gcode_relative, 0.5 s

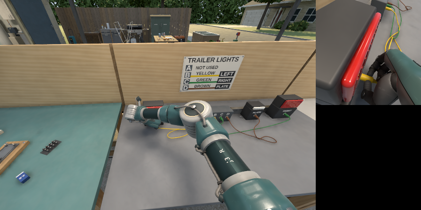R 672 -26 35, 40 -1 -92, -4 -100 -1, 1, tips 17 35 106, 18 57 108, 7 45 63, -10 43 56, -22 42 51. Base. Camera 142 -8 592, 79 -6 -60, -8 -100 0

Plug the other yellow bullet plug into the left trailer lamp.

G91 G1 X0.0 Y0.0 Z0.0 A0.0 B0.0 C0.0 S11.0
M100 (thumb) -2.9 -19.2 7.0
M100 (index) -3.8 18.8 6.8
M100 (middle) 0.0 0.0 3.4
M100 (ring) 0.1 -1.2 1.2
M100 (little) 0.1 -2.0 2.1
M100 (base) -0.3 0.0 0.0
